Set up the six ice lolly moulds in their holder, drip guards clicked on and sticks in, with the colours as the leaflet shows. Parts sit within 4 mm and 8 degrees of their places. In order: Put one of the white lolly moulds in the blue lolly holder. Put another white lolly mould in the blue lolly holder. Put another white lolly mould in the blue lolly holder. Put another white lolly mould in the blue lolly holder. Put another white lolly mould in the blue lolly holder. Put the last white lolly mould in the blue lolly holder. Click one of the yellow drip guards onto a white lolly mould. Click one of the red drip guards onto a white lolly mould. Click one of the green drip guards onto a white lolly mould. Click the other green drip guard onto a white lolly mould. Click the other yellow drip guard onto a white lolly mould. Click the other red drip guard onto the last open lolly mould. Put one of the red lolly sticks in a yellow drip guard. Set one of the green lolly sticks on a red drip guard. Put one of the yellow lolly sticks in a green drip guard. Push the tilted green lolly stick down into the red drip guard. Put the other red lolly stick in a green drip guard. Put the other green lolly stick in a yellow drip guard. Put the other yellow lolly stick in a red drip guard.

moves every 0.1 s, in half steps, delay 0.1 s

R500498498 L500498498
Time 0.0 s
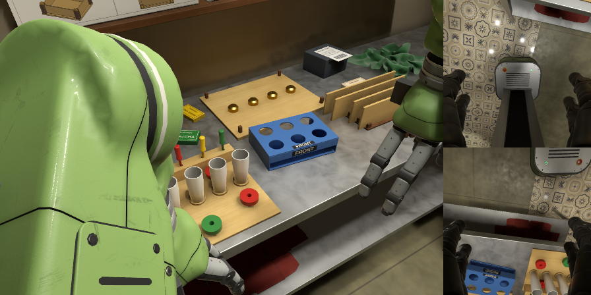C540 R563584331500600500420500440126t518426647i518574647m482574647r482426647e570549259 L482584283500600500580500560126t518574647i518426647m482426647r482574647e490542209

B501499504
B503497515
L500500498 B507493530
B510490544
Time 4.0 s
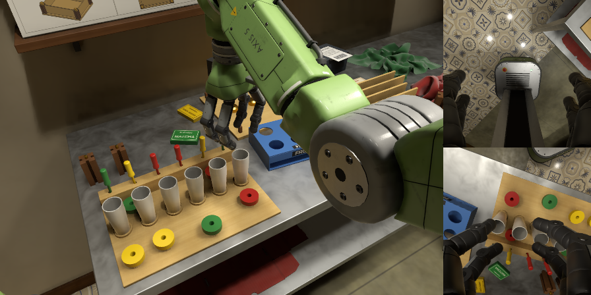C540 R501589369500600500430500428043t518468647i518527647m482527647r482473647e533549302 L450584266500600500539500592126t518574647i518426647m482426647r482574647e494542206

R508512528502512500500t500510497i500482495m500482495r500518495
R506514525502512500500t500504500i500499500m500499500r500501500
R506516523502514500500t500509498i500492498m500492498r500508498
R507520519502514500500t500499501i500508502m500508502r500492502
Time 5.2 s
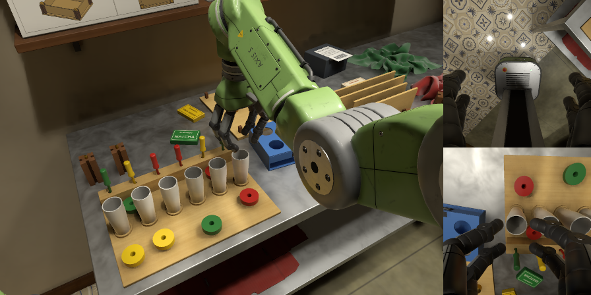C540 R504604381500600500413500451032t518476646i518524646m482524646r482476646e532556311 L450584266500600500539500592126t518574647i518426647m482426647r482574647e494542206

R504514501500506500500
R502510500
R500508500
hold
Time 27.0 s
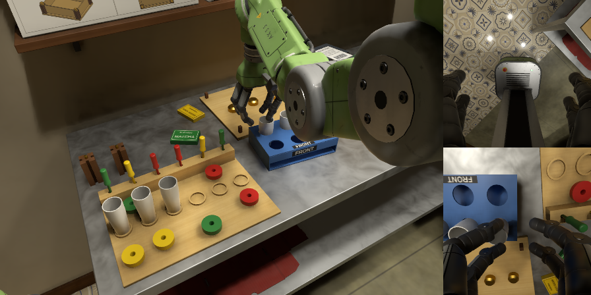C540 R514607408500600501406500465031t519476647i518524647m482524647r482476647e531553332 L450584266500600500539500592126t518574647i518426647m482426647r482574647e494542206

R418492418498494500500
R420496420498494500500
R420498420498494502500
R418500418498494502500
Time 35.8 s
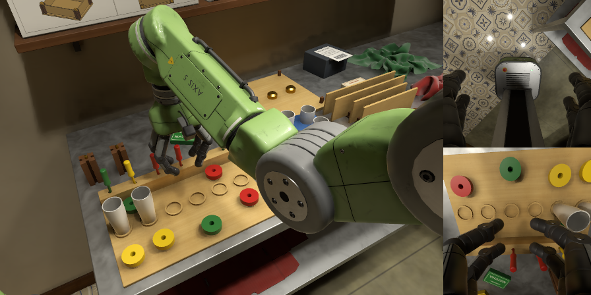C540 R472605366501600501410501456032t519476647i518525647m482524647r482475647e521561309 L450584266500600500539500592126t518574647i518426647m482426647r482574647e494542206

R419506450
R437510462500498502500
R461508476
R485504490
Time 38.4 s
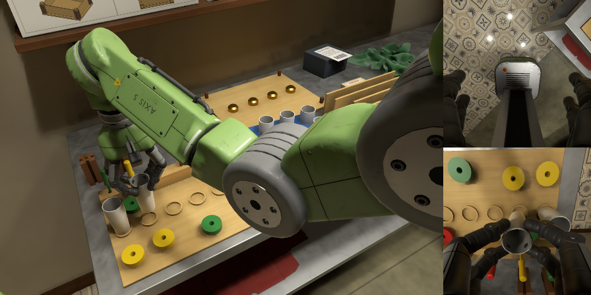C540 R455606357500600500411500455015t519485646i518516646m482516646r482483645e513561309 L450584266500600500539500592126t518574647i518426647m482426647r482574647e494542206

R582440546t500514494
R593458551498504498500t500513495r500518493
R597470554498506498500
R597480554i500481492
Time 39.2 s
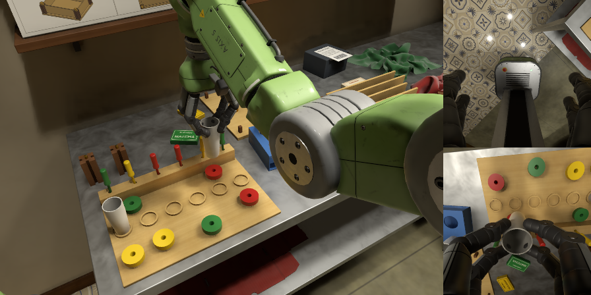C540 R492590378499600500408499460014t519485646i518515646m482516645r482484645e526553314 L450584266500600500539500592126t518574647i518426647m482426647r482574647e494542206

R599500554500504498500
R599502554500504498500
R599506554502506498500
R597508554
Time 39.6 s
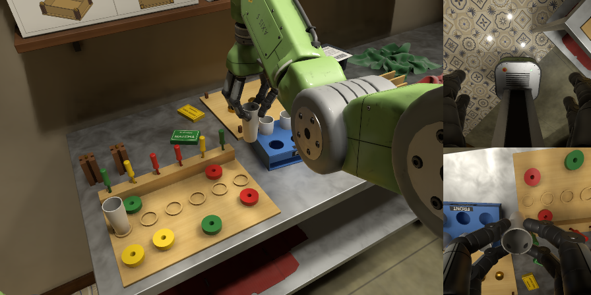C540 R513590390500600499407499463014t519485646i518515646m482516645r482484645e532552320 L450584266500600500539500592126t518574647i518426647m482426647r482574647e494542206

R597514552502504498500
R593524551502504498500
R585536548502504498500
R562544532
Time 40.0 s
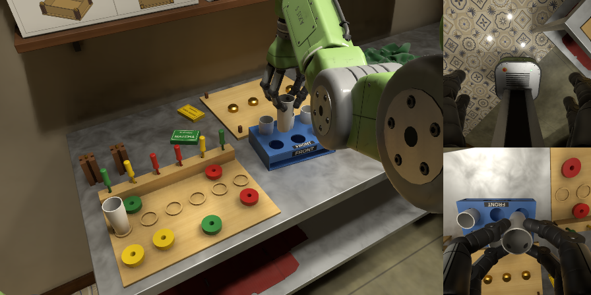C540 R534594402500600499406500466014t519485646i518515646m482516645r482484645e539552328 L450584266500600500539500592126t518574647i518426647m482426647r482574647e494542206

R534546516502502500500
R514530504
hold
R498498498502500498500t499510496i500486495m500486495r500514495
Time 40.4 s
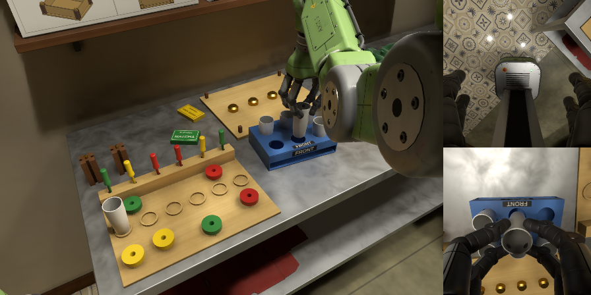C540 R543603407499600499406499467014t519485646i518515646m482516645r482484645e542553332 L450584266500600500539500592126t518574647i518426647m482426647r482574647e494542206

Rt499507497i500489496m500489496r500511496
R500500498
R500508498
R501520496t500508497i500488496
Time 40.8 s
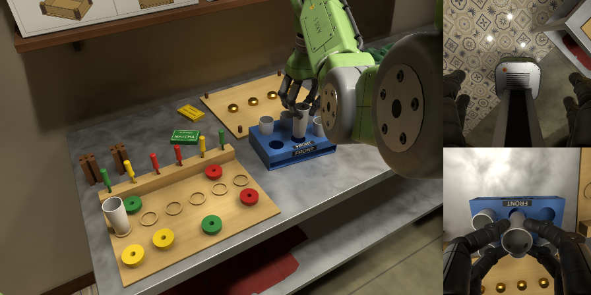C540 R542603407500600500406500467015t519485646i518516646m482516646r482484646e542554331 L450584266500600500539500592126t518574647i518426647m482426647r482574647e494542206

R501536496
R501548496
R501550496t499510496i500486495m500487495r500513495
R500542498t499508497i500489496m500489496r500511496
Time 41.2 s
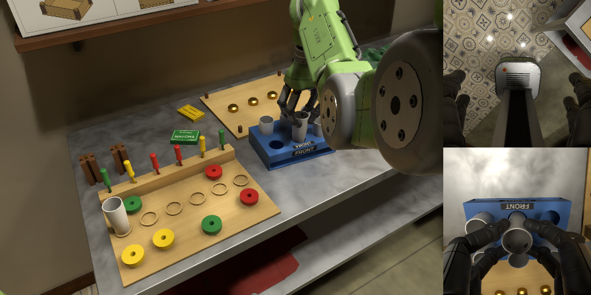C540 R542611407500600500406500467015t519485646i518516646m482516646r482484646e542556331 L450584266500600500539500592126t518574647i518426647m482426647r482574647e494542206

R500526498t500503499i500496499m500496499r500504499
R500512498t500499500i500501500m500501500r500499500
R501504496t500499500i500501500m500501500r500499500
Rt500498500i500502500m500502500r500498500
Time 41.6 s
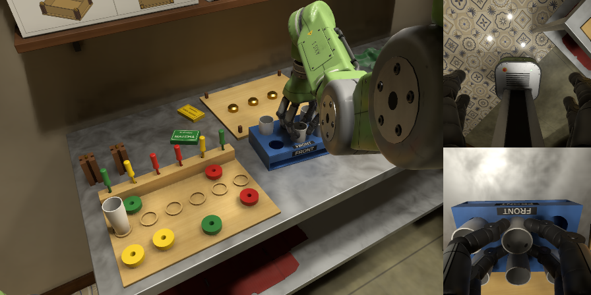C540 R542618407500600500406500467017t519484646i518517646m482517646r482483646e542557330 L450584266500600500539500592126t518574647i518426647m482426647r482574647e494542206

Rt500498500i500502500m500502500r500498500
Rt500494500i500506500m500505500r500494500
Rt500493500i500507500m500506500r500493500
Rt500495500i500505500m500504500r500496500
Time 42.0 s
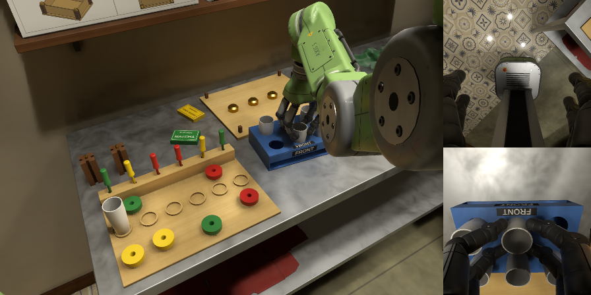C540 R542618407500600500406500467023t519480646i518520646m482520646r482480646e542557330 L450584266500600500539500592126t518574647i518426647m482426647r482574647e494542206

Ri500502500
hold
hold
R501496496
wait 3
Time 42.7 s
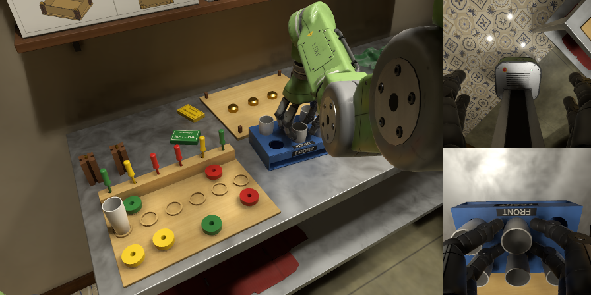C540 R542618407500600500406500467033t519476646i518524646m482524646r482475646e542558330 L450584266500600500539500592126t518574647i518426647m482426647r482574647e494542206

R502472498
R497448495
R471442481
R441452462498498500500
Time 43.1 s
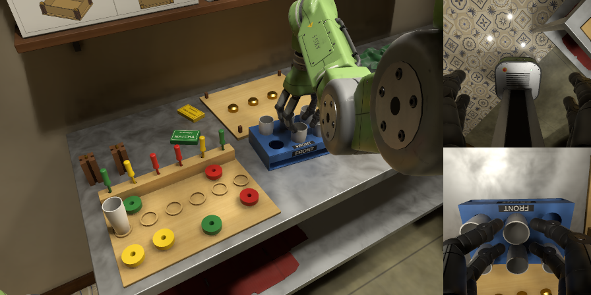C540 R541611407500600501406500467033t519476646i518524646m482524646r482475646e542557330 L450584266500600500539500592126t518574647i518426647m482426647r482574647e494542206

R421468451498496500500
R410482445500496500500
R406492444500496500500
R408494445498496502500
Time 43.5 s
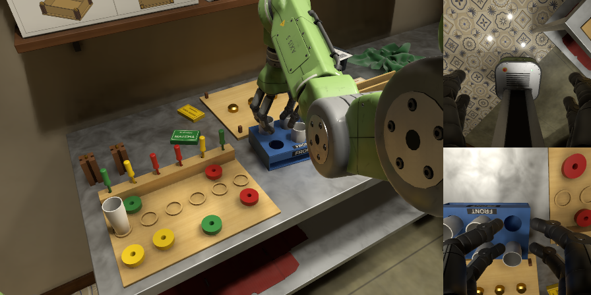C540 R524605397501600501406501465033t519476646i518524646m482524646r482475646e537558323 L450584266500600500539500592126t518574647i518426647m482426647r482574647e494542206

R410496445498496502500
R410496445498496502500
R408498445500496502500
R408498445500496502500
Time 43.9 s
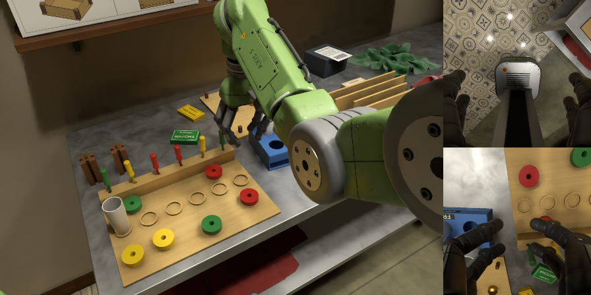C540 R504604385501600500407501462033t519476646i518524646m482524646r482475646e531560316 L450584266500600500539500592126t518574647i518426647m482426647r482574647e494542206

R410498443498496500500
R410498443498496500500
R410498445500496502500
R408498445500496502500
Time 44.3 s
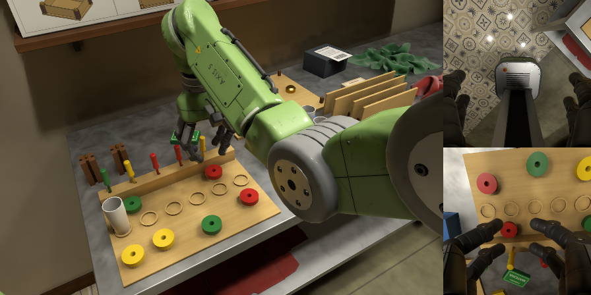C540 R484605374501600500409501460033t519476646i518524646m482524646r482475646e525561312 L450584266500600500539500592126t518574647i518426647m482426647r482574647e494542206

R408500445500496502500
R410500445500496502500
R410502445500496502500
R410502445500496502500
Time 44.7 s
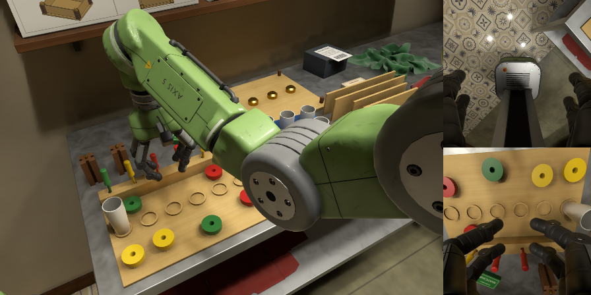C540 R464605363501600500410501457033t519476646i518524646m482524646r482475646e518561310 L450584266500600500539500592126t518574647i518426647m482426647r482574647e494542206

R410502445500496502500
R413504448500496502500
R430508456
R451510468
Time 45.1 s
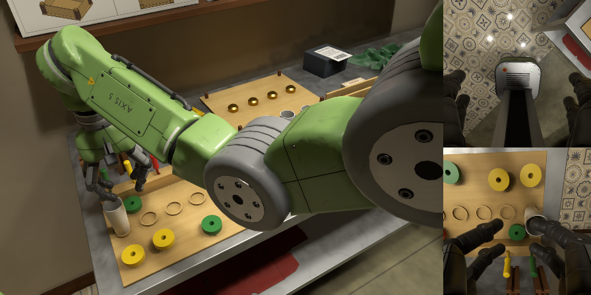C540 R445606352501600500411501454033t519476646i518524646m482524646r482475646e508559309 L450584266500600500539500592126t518574647i518426647m482426647r482574647e494542206

R475506482
hold
hold
hold
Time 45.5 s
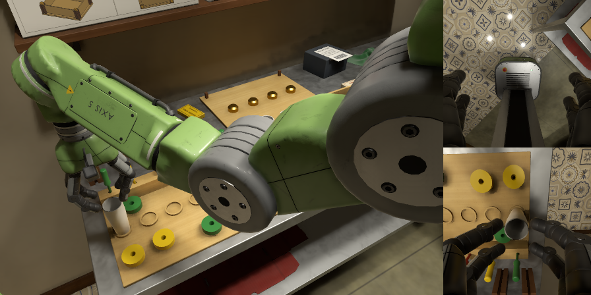C540 R440608349501600500411501454033t519476646i518524646m482524646r482475646e504558308 L450584266500600500539500592126t518574647i518426647m482426647r482574647e494542206

hold
hold
R500498500
hold
R502500500
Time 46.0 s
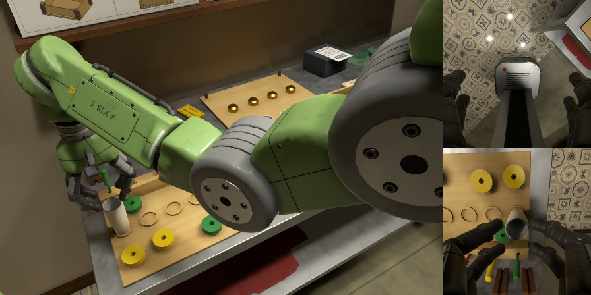C540 R440608349500600500411500454033t519476646i518524646m482524646r482475646e504558308 L450584266500600500539500592126t518574647i518426647m482426647r482574647e494542206

hold
hold
hold
R500516498
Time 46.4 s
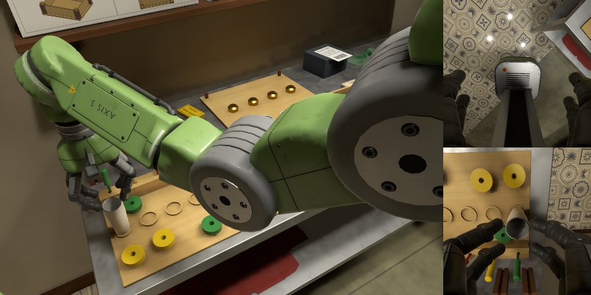C540 R440608349500600500411500454033t519476646i518524646m482524646r482475646e504558309 L450584266500600500539500592126t518574647i518426647m482426647r482574647e494542206

R500534498
R502536498
R502528498t499502500i500498500m500498500r500501500
R502518498t499507500i500495500m500496500r500507500
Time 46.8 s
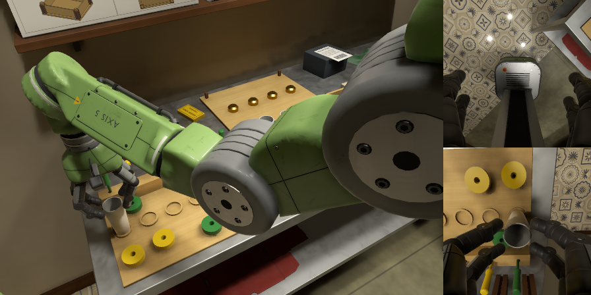C540 R440614349501600500411501454033t519476646i518524646m482524646r482475646e504559308 L450584266500600500539500592126t518574647i518426647m482426647r482574647e494542206

R503508496t500504500r500509500
Rt500504500i500495500m500496500r500504500
R502500498t500504500i500495500m500496500r500504500
hold
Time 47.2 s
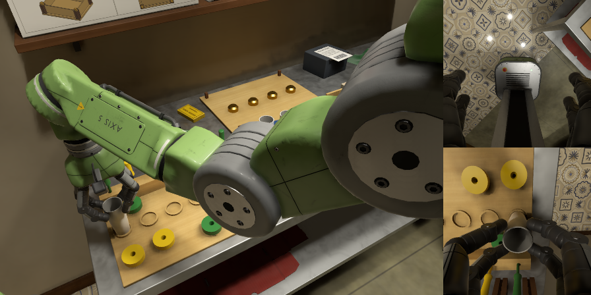C540 R440616349500600500411500454022t518481646i518519647m482520646r482482646e505560308 L450584266500600500539500592126t518574647i518426647m482426647r482574647e494542206

R500494498t500499500i500499500m500499500r500501500
R502472498t500508497i500486494m500486495r500513495
R504446501t500517492i500474487m500475488r500525488
R517422509t500520490i500471485m500472486r500529485
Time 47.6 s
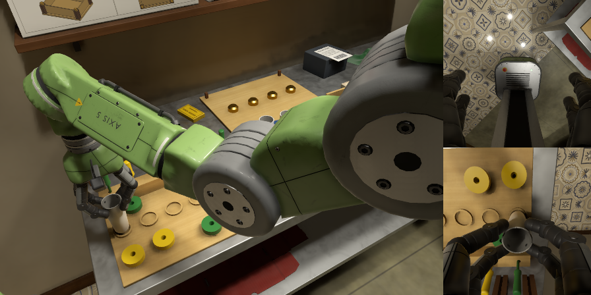C540 R440613349500600500411500454016t518483646i518516646m482516646r482484646e505560308 L450584266500600500539500592126t518574647i518426647m482426647r482574647e494542206

R534410518500502500500t500518492i500474488m500476488r500527487
R552416529500504500500t500516493i500475489r500525488
R569428539i500475488m500476489r500525488
R579446547498504498500t499516493
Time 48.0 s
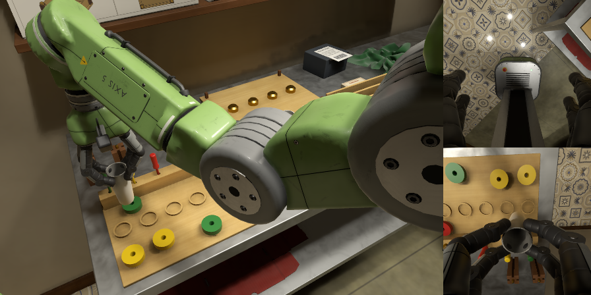C540 R448595354499600501410500456014t519485645i518515645m482515645r482485645e507556310 L450584266500600500539500592126t518574647i518426647m482426647r482574647e494542206

R587460552498504498500
R590472555498504498500t499515493i500476488m500477489r500524488
R592480555500504498500i500476489m500478490r500524489
R594486556500504498500
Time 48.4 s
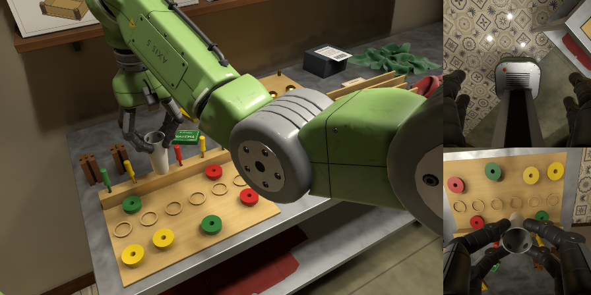C540 R466588365499600500409499458014t519485645i518515645m482515645r482485645e515552312 L450584266500600500539500592126t518574647i518426647m482426647r482574647e494542206

R595490554500504498500
R595494554500504498500
R594498556500504498500
R594500556500504498500
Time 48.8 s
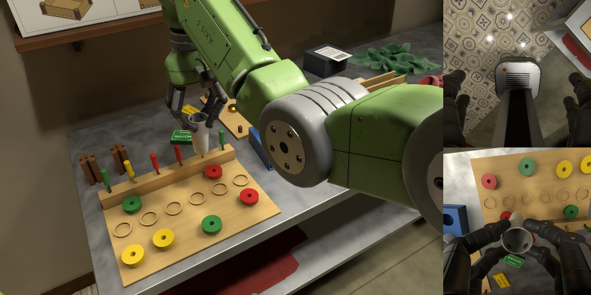C540 R486586377499600500408499461014t519485645i518515645m482515645r482485645e523550315 L450584266500600500539500592126t518574647i518426647m482426647r482574647e494542206

R593502553500504498500
R593504553502504498500
R593508553502504498500
R593512553502504498500
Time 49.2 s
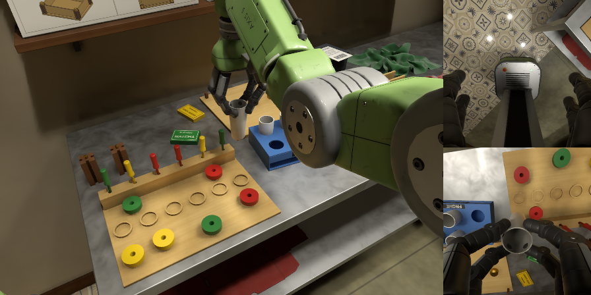C540 R506587389500600499407500464014t519485645i518515645m482515645r482485645e529550320 L450584266500600500539500592126t518574647i518426647m482426647r482574647e494542206

R589520551500504498500
R581536548500504498500
R567552539502504500500
R539560521
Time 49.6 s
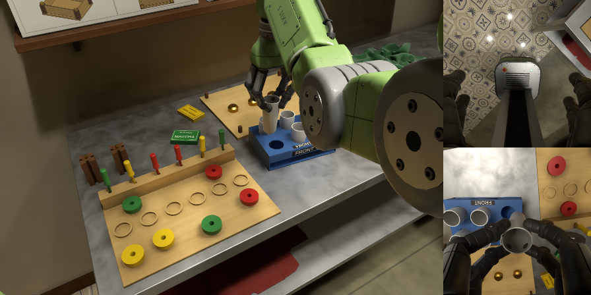C540 R525594400500600499406500466014t519485645i518515645m482515645r482485645e535551327 L450584266500600500539500592126t518574647i518426647m482426647r482574647e494542206

R514554504
R501532496
hold
hold
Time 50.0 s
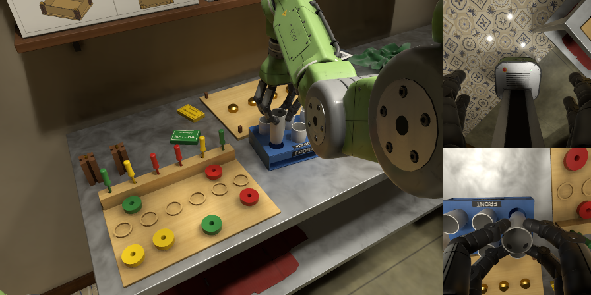C540 R528603402500600499406500467014t519485645i518515645m482515645r482485645e537555328 L450584266500600500539500592126t518574647i518426647m482426647r482574647e494542206

hold
R502510498
R502522500
R502538498
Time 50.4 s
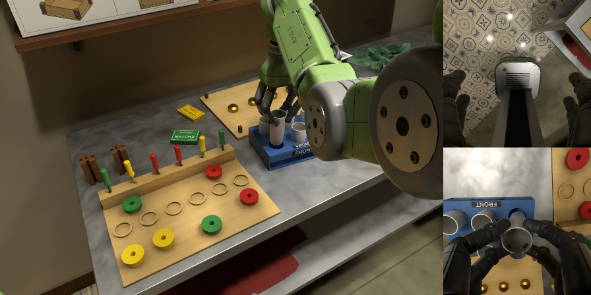C540 R528605402500600500406500467014t519485645i518515645m482515645r482485645e537556327 L450584266500600500539500592126t518574647i518426647m482426647r482574647e494542206

R500548498
R501550496
R501540496t499511495i501482492m501483493r501519492
R501526496t500504499i500494498m500494498r500507498
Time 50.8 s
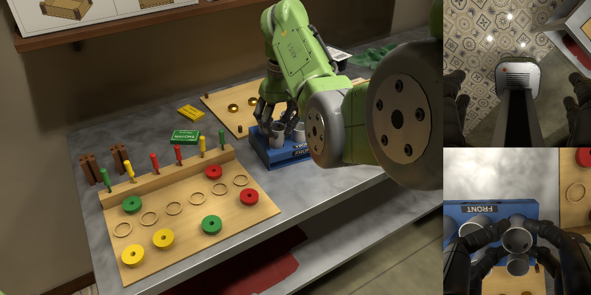C540 R528615402500600499406500467014t519485645i518515645m482515645r482485645e537558327 L450584266500600500539500592126t518574647i518426647m482426647r482574647e494542206

R500512498t500499500i500501500m500501500r500499500
R502504498t500499500i500501500m500501500
Rt500498500i500501500m500501500r500499500
Rt500498500i500501500m500501500r500498500
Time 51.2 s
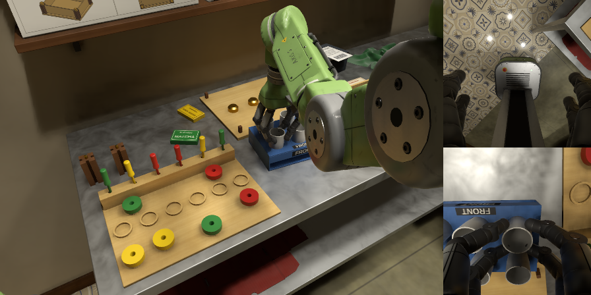C540 R528618403500600500406500467018t519483645i518518646m482518645r482483646e537559326 L450584266500600500539500592126t518574647i518426647m482426647r482574647e494542206

Rt500496500i500504500m500504500r500496500
Rt500496500r500496500
Rt500498500i500503500
Rt500499500i500502500m500502500r500498500
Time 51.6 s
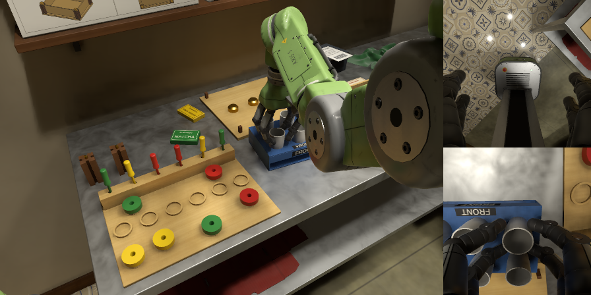C540 R528618403500600500406500467026t519479646i518521646m482521645r482479646e537559326 L450584266500600500539500592126t518574647i518426647m482426647r482574647e494542206

Rt500498501i500502501m500502501r500498501
R501496496t499498501i500502501m500502501r500498501
R501496496t499498501m500502501r500498501
R501496496i500501500
Rt500499500r500499500
hold
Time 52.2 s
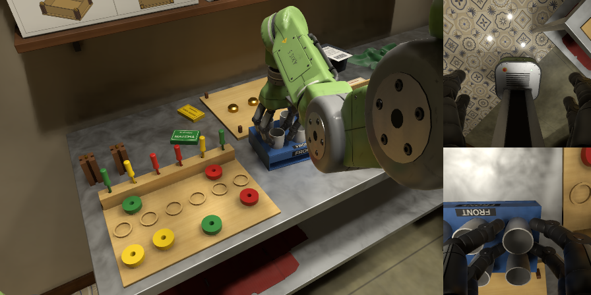C540 R528618402500600500406500467031t518476647i518524647m482524646r482476647e537559326 L450584266500600500539500592126t518574647i518426647m482426647r482574647e494542206

hold
R497474493t500498500i500502500m500503500r500498500
R488452486
R463452464500496500500t500498500i500502500r500498500
R439466439500492500500
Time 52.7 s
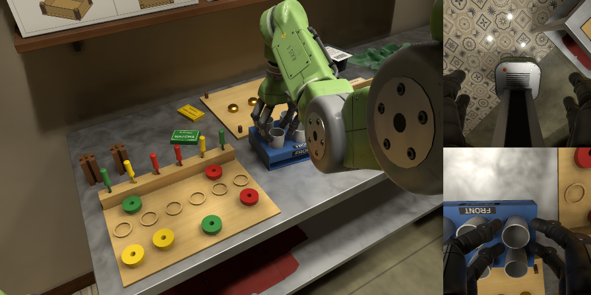C540 R527613401500600500406500467034t518475647i518525646m482526647r482475647e537559325 L450584266500600500539500592126t518574647i518426647m482426647r482574647e494542206

R427480425500492500500
R425490423498492500500
R423498423498492500500
R423500423498490500500
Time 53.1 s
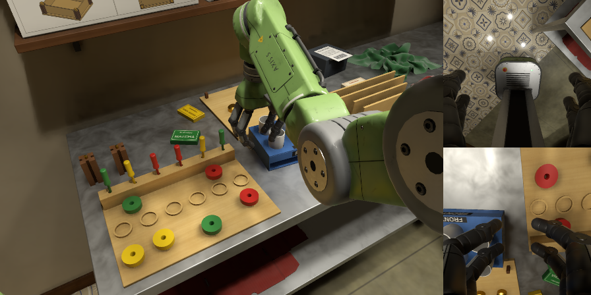C540 R512608387500600501408501462036t518474647i518526647m482527647r482474647e533561315 L450584266500600500539500592126t518574647i518426647m482426647r482574647e494542206

R425500423498490502500
R425500423498492502500
R425500423500492502500
R423498423500492502500
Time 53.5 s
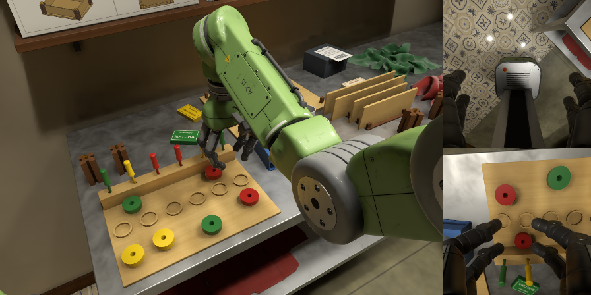C540 R496608372501600500410501456036t518474647i518526647m482527647r482474647e531564305 L450584266500600500539500592126t518574647i518426647m482426647r482574647e494542207

R423498423498492502500
R423502423498490500500
R425508425500490500500
R429518428500492502500
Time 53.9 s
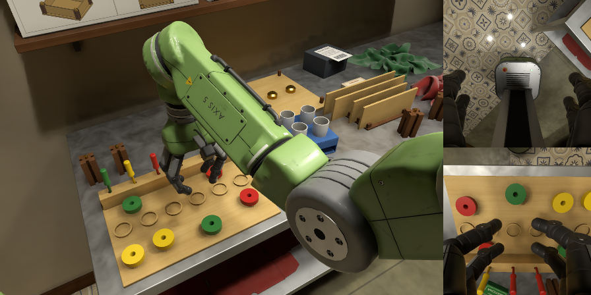C540 R479608356501600500413501450036t518474647i518526647m482527647r482474647e528565300 L450584266500600500539500592126t518574647i518426647m482426647r482574647e494542206

R438540435498492502500
R448560447498492502500
R467562466499494504500
R486554484
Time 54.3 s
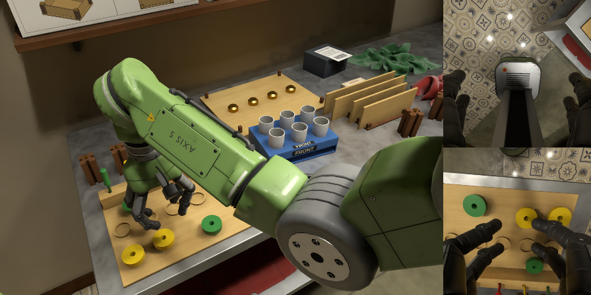C540 R465617342502600500416501445036t518474647i518526647m482527647r482474647e525567297 L450584266500600500539500592126t518574647i518426647m482426647r482574647e494542206

R497532495
hold
R502500498
hold
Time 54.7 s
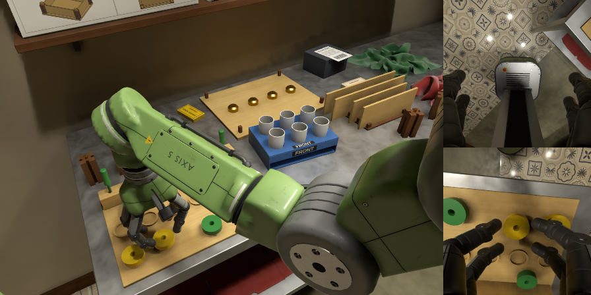C540 R463624340500600500417500444036t518474647i518526647m482527647r482474647e526569296 L450584266500600500539500592126t518574647i518426647m482426647r482574647e494542206

R502502498
R502518500
R502534502
R502536500
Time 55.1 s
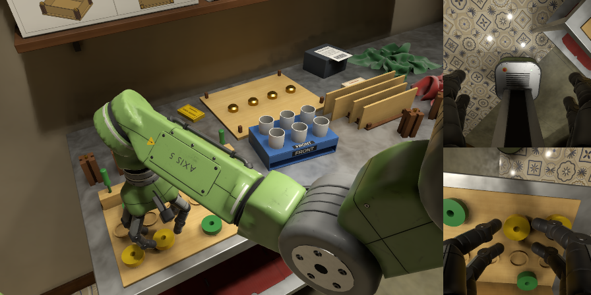C540 R463626340500600500417500444036t518474647i518526647m482527647r482474647e526569296 L450584266500600500539500592126t518574647i518426647m482426647r482574647e494542206

R502528500t500503500i500497500m500497500r500503500
R502518498t500505500i500495500m500495500r500505500
R500508498t500505500r500505500
Rt500505500i500495500m500495500r500505500
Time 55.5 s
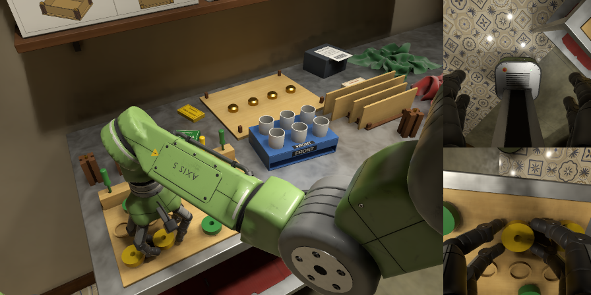C540 R463633341500600500417500444032t518476647i518524647m482524647r482476647e526570296 L450584266500600500539500592126t518574647i518426647m482426647r482574647e494542206

R502500498t500505500i500495500m500495500r500505500
Rt500501500i500499500m500499500r500501500
R502496498t500510496i500485495m500485495r500514495
R504472501t500517492i500475489m500475489r500523489
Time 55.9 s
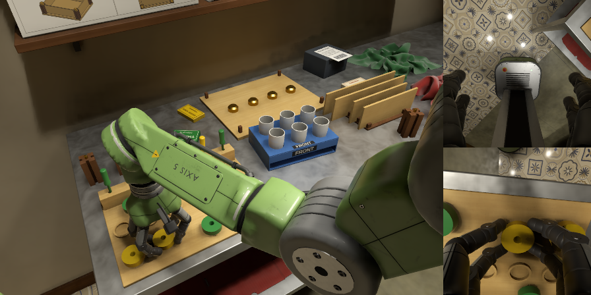C540 R463633341500600500417500444025t518479647i518521647m482522647r482480647e526570296 L450584266500600500539500592126t518574647i518426647m482426647r482574647e494542206

R509442508t500513495i500482493m500482493r500517493
R525424522500502500500i500483493r500517493
R544418542500504498500t499513495i500480491m500482492r500520491
R561430559500506498500t499515494i500477490m500479491r500523490
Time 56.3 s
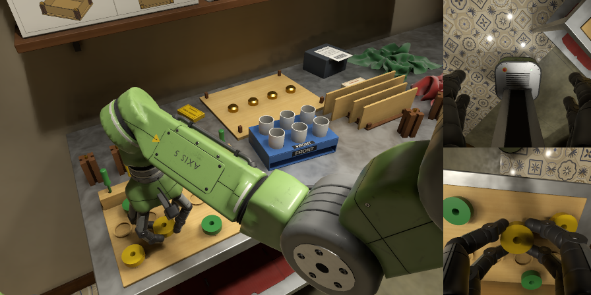C540 R466623343499600500417500445019t519483645i518518646m482517645r482483645e527569296 L450584266500600500539500592126t518574647i518426647m482426647r482574647e494542206

R572446568498506498500i500476489m500478490r500524489
R577460575498508498500
R581470578500508498500r500523490
R582480580500508498500
